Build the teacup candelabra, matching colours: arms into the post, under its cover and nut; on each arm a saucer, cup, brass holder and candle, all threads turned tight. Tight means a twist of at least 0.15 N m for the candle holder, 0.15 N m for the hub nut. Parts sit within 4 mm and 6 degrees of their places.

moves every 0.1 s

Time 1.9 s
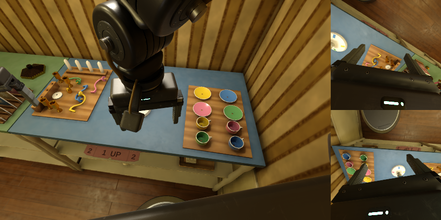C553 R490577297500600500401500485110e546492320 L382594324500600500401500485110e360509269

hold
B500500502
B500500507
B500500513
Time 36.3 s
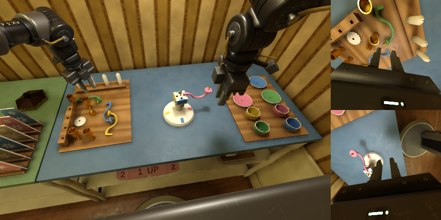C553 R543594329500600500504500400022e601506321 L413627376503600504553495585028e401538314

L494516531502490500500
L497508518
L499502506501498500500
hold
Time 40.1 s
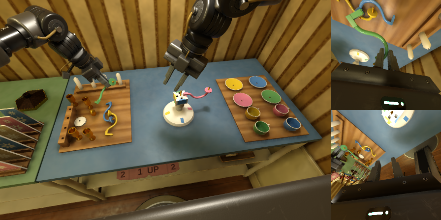C553 R501588340459591494585535461030e589513329 L439620374539592508461508592012e391548311

R452495513515468517500e482514511 L541488483484467484500
R452498511516470516500 L540488483483468484500
R458508507512478512500 L534489485484473486500
R464518503508487508500 L528491488486478488500
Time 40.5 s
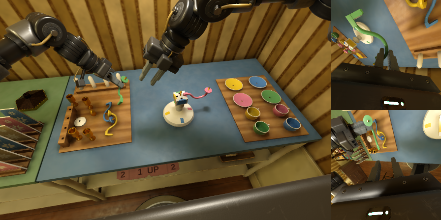C553 R482588345444583491582556506030e580519334 L454615367554584509430538561012e386557308

R473524500504495504500 L516495494491488493500
R480523498 L506499498497496497500
R489515498
hold
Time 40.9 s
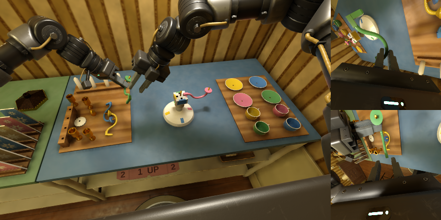C553 R473597345442581491580559512030e573526337 L459613366558581509427547550012e386560307

hold
hold
hold
hold
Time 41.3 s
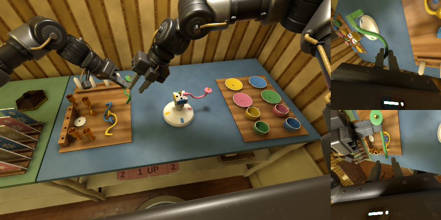C553 R473597345442581491580559512030e573526337 L459613366558581509427547550012e386560308

R494509500500499500500
R489518500500498500500
R486522499
R487519499
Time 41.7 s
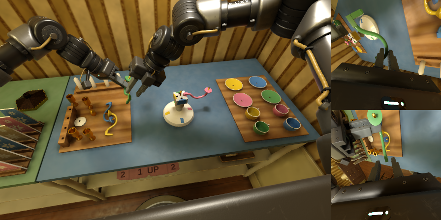C553 R469603345442581490580559513030e569530338 L459613366558581509427547550012e386560308

R490514499
R494509498
R497504499
hold
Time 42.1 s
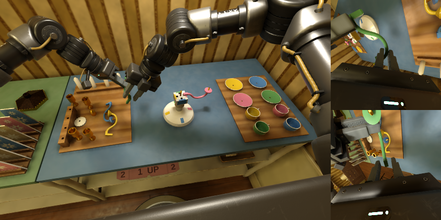C553 R466607344442581490580559513030e565533339 L459613366558581509427547550012e386560308

hold
R500500500500499500470
hold
hold
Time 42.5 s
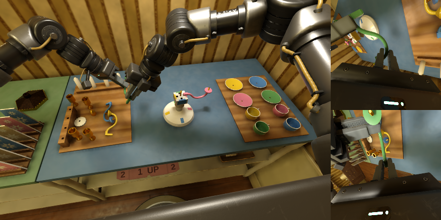C553 R466608344442581490580559514010e565533339 L459613366558581509427547550012e386560308

hold
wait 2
L500500500500500500516
hold
hold
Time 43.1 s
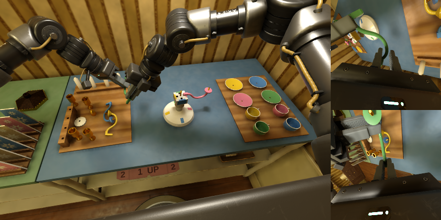C553 R466608344442581490580559514009e565533339 L459614366558581509427547550027e386560308

hold
hold
hold
L495493498
L486480497e489483496
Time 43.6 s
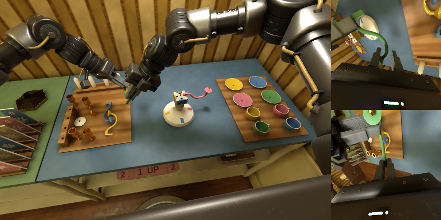C553 R466608344442581490580559514009e565533339 L457612365558581509427547550028e385559307

L478470493501501501500e481470491
L474468486502504504500e479464488
R510497500501501498500e506491498 L474475474504508509500e479465485
R529494504501501495500e516482496 L477484461506514514500e478464481
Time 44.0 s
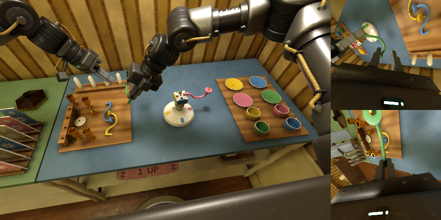C553 R469607345444582491581557514009e566532339 L447600357551585509428538558028e377545302

R545490506502501491500 L480492451506519517500e483463482
R554488507502501489500 L480494448506521519500e488458482
R557488508502501488500 L479494448505521519500e492456482
R558488508501500487500 L479494448504521519500e497456483
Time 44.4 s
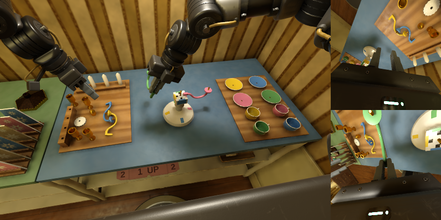C553 R491602348457590493589543513009e577522335 L437597336529596505441514580028e370529294

R554489507501500488500 L479494448502522518500e502456484
R546490506501501489500 L479494449501523518500e508453484
R531493504501501492500 L481494454499521516500e511458487
R515496503 L484495461498517514500e510470491
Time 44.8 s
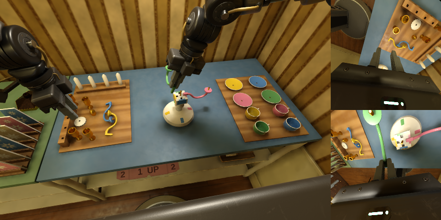C553 R507599350469595495594531513009e584514331 L429595316506600501467501594028e372511287

L489497474498512509500
R500501501 L494499489499506505500
hold
hold
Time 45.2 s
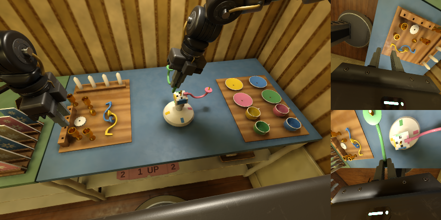C553 R508598350470595495594531513009e585513330 L427594311500600500474500597028e374506286

hold
hold
B500500501
B500500510
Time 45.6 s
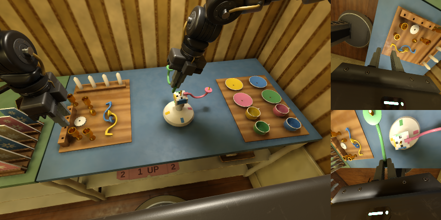C553 R508598350469595495594531513009e585513330 L427594311500600500474500597028e374506286

B500500527
R498499499 L499500499 B500500545
B500500556
B500500559
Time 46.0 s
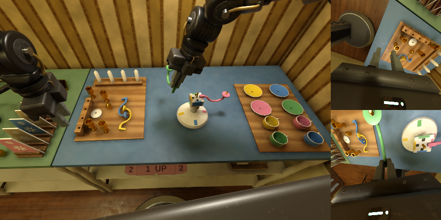C553 R508598350470595495594531513009e587513329 L427594311500600500474500597028e376506289

R499500500 L499500499 B500500554
B500500544
B500500526
R502499500
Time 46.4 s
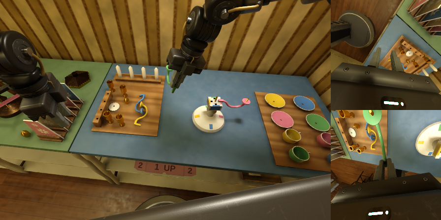C553 R508598350470595495594531513009e585513331 L427594311500600500474500597028e374506286

R503499500 L503499501
hold
R501500500 L501500500
hold
